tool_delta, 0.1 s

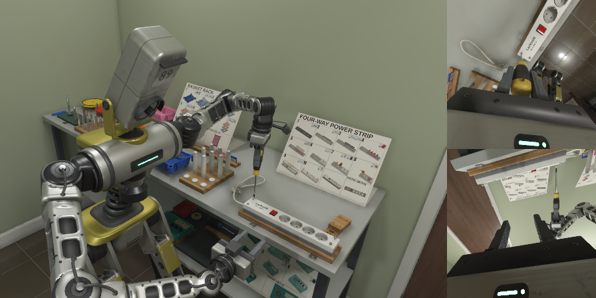R 119 647 720, 62 0 78, -78 1 62, 50. L 157 568 1047, 0 100 0, -36 0 -93, 33. Base. Camera 793, 2 45 89, 100 -5 0

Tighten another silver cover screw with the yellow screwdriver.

R500500500500500500500 L500500500500500448490 B500500500
